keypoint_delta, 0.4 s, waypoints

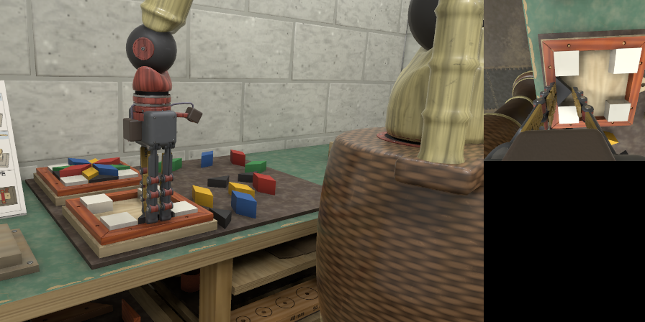R -150 262 704, 0 100 1, -60 -1 80, 34. Base. Camera 1186, 1 23 97, 100 -5 0

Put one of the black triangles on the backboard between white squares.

R500500500509500488491500512 B500500500
